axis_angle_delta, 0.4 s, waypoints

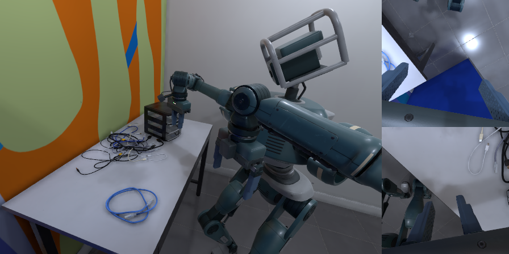R 317 -309 256, 0 -1 -100, 25 -97 1, 34. L 367 124 310, 0 0 -100, 0 100 0, 110. Camera 658 380 618, -47 -77 -43, -87 47 10

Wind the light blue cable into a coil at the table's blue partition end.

done
